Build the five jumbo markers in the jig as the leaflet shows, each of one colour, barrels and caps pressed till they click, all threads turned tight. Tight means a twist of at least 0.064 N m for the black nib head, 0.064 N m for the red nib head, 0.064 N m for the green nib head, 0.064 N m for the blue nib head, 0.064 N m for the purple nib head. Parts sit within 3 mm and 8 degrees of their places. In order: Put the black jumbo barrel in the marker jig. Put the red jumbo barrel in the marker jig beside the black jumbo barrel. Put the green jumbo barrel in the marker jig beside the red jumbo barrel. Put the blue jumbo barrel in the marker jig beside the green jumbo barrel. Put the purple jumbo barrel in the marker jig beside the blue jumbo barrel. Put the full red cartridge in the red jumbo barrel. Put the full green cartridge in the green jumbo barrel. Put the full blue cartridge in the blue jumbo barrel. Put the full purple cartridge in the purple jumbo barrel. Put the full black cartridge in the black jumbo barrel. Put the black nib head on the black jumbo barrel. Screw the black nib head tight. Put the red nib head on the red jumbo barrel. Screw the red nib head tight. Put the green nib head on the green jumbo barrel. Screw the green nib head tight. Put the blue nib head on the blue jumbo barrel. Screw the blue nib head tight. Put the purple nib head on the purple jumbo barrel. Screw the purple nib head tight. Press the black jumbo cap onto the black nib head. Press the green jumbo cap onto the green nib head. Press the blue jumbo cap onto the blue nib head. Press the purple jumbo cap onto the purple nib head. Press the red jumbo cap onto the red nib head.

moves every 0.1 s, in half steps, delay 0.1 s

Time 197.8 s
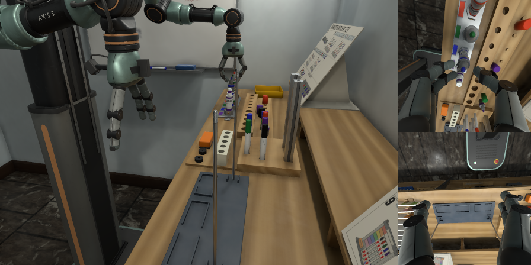C524 R468551374500600500522500598126t500425646i512574647m488574647e391503390 L536561530500600500600500498034t500526646i512473647m488476646e460492551

L525498414502402501500i500499499m500498500
L528516405502400501500
L529524401500398500500
L528524405500400500500
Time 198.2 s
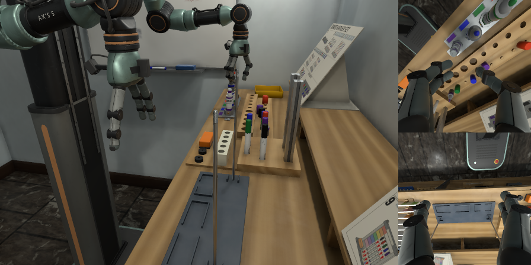C524 R468551374500600500522500598126t500425646i512574647m488574647e391503390 L542559514500600500578500563044t500531646i512470646m488471647e465503533

L528524405500400500500
L528524408500400500500
L527522410500402500500
L528522408500402500500
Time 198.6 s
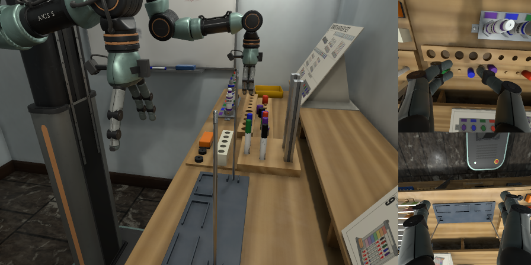C524 R468551374500600500522500598126t500425646i512574647m488574647e391503390 L548565493500600499514501599044t500531646i512470646m488470646e471508510

L528522408501402498500
L525522414501400498500
L522522422500398500500
L518524439500400500500
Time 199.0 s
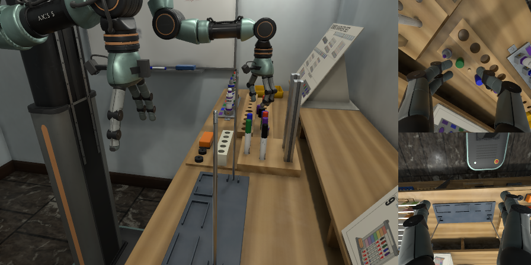C524 R468551374500600500522500598126t500425646i512574647m488574647e391502390 L555570474500600500444500583044t500531646i512470646m488470646e478506492

L512526458500400500500
L505520478500420500500
L499508492498460499500
hold
